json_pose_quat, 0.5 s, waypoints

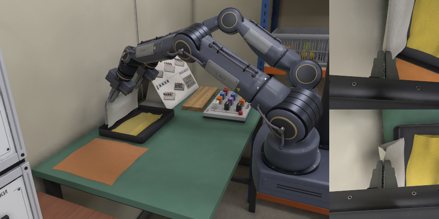R 761 -151 155, 57 0 -82, -82 -1 -57, 2. L 762 44 154, 57 0 -82, -82 0 -57, 2. Base. Camera 35 970 550, 43 -83 -37, -89 -45 -4
{"right": {"position": [0.761, -0.151, 0.155], "rotation": [0.213, -0.677, 0.672, -0.212], "gripper": 0.002}, "left": {"position": [0.762, 0.044, 0.154], "rotation": [0.212, -0.675, 0.675, -0.213], "gripper": 0.002}, "base": [0.000, 0.000, 0.000]}

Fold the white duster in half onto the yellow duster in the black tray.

{"right": {"position": [0.762, -0.152, 0.152], "rotation": [0.214, -0.677, 0.672, -0.212], "gripper": 0.003}, "left": {"position": [0.764, 0.043, 0.151], "rotation": [0.212, -0.675, 0.674, -0.213], "gripper": 0.003}}
